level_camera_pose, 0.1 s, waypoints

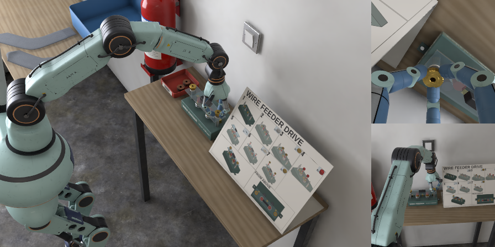R 130 1238 1208, 9 99 -8, -62 12 78, 19, tips 0 -17 146, 16 8 145, -16 9 145. Base. Camera 1361, 0 73 68, 100 -1 0
R533810552509599492438512578019t500500500i500500500m500500500 B500500500

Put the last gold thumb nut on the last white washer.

R533810552509599492526505596005t500520489i475487484m522487486
